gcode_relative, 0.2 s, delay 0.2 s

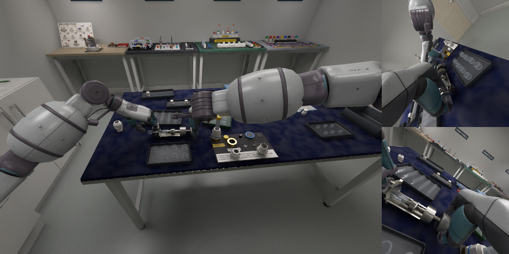R 790 -34 35, 8 -1 -100, 100 0 8, 30, tips 22 22 153, 22 90 154, 9 55 85. L 769 181 60, 27 -12 -95, -1 99 -13, 17, tips 21 -32 153, 23 -85 154, 9 -55 93. Base. Head -1 40. Camera 251 -3 505, 76 -2 -64, -2 -100 0

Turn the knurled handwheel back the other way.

T1 G91 G1 X-1.5 Y0.7 Z0.6 A0.1 B-8.7 C0.4 S14.7
T1 M100 (thumb) -0.8 -3.0 1.1
T1 M100 (index) -0.8 3.1 1.2
T1 M100 (middle) 0.0 0.1 -2.5
T2 G91 G1 X0.0 Y0.0 Z0.0 A0.0 B0.0 C0.0 S14.7
